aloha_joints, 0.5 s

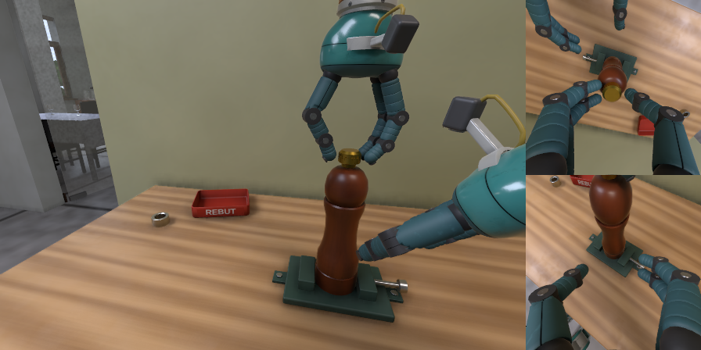R joints 53 46 -47 125 45 -71 122, 455 -34 142, 47 47 -75, 71 -71 0, 71, tips 0 -45 146, 12 43 147, -12 43 147. L joints 95 31 -64 74 88 -99 -7, 519 30 222, -1 0 -100, -36 93 1, 32, tips 0 25 145, 12 -24 147, -12 -25 147. Torso joints 477. Base. Head 20 19. Camera 196 31 293, 89 32 -33, 34 -94 0
[1.665, 0.548, -1.111, 1.289, 1.531, -1.725, -0.123, 0.26, 0.000, 0.025, 0.145, 0.012, -0.024, 0.147, -0.012, -0.025, 0.147, 0.919, 0.800, -0.813, 2.174, 0.780, -1.231, 2.130, 0.56, 0.000, -0.045, 0.146, 0.012, 0.043, 0.147, -0.012, 0.043, 0.147, 0.477, 0.000, 0.000, 0.000, 0.343, 0.335]

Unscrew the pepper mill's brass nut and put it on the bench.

[1.680, 0.549, -1.131, 1.285, 1.541, -1.716, -1.236, 0.26, 0.000, 0.025, 0.145, 0.012, -0.024, 0.147, -0.012, -0.024, 0.147, 0.921, 0.800, -0.812, 2.176, 0.780, -1.233, 2.131, 0.57, 0.000, -0.045, 0.146, 0.012, 0.044, 0.147, -0.012, 0.044, 0.147, 0.477, 0.000, 0.000, 0.000, 0.343, 0.335]
